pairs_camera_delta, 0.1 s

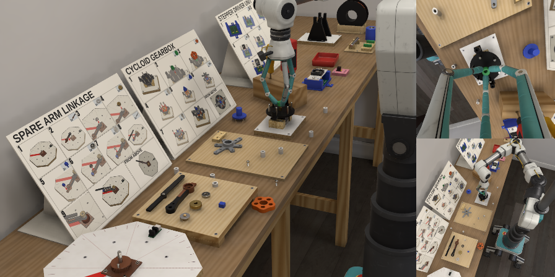R 227 -115 1750, 6 89 44, -20 -42 88, 14, tips 0 -13 199, 13 7 199, -10 6 199. Camera 770, -6 -89 -44

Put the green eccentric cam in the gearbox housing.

position x=+0 y=+0 z=+0 grip=-14 thumb thumb_x=+0 thumb_y=+12 thumb_z=-4 index index_x=-18 index_y=-11 index_z=-8 middle middle_x=+16 middle_y=-10 middle_z=-7
